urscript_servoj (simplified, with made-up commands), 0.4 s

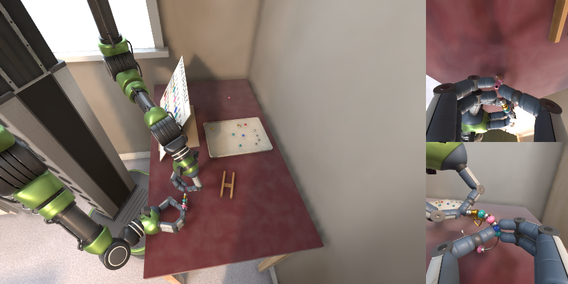R joints 15 0 44 85 -87 -53, 465 -97 64, 80 60 1, 59 -79 16, 5, tips 0 -11 128, 12 11 130, -12 11 131. L joints -33 -8 93 -12 -38 -142, 439 -29 70, 8 -28 -96, 99 -12 12, 3, tips 0 10 129, 12 -12 131, -12 -7 130. Torso joints 755. Base. Camera 625 -303 732, -20 61 -77, 94 35 2
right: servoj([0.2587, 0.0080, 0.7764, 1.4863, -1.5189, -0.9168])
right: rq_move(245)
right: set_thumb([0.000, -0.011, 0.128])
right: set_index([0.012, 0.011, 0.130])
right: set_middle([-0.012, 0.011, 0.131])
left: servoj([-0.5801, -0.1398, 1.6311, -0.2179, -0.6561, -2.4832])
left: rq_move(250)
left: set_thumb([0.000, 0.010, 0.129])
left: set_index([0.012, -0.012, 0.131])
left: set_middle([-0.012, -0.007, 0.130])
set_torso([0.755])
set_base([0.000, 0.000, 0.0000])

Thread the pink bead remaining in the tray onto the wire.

right: rq_move(255)
right: set_thumb([0.000, -0.008, 0.127])
right: set_index([0.012, 0.005, 0.127])
right: set_middle([-0.012, 0.007, 0.129])
left: rq_move(255)
left: set_thumb([0.000, 0.007, 0.128])
left: set_index([0.012, -0.007, 0.128])
set_base([0.000, 0.000, -0.0001])
